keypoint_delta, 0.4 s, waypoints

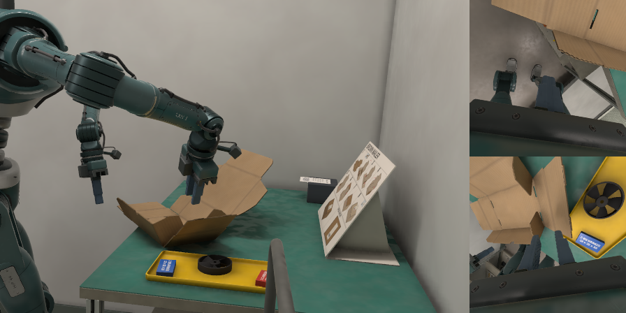R -84 322 1152, -14 91 39, 50 40 -77, 25. L -392 434 1433, 20 96 -17, 53 -25 -81, 0. Base. Camera 1251, 1 19 98, 100 -6 0

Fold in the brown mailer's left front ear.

R456506610517524469533509442 L500499501 B500500500
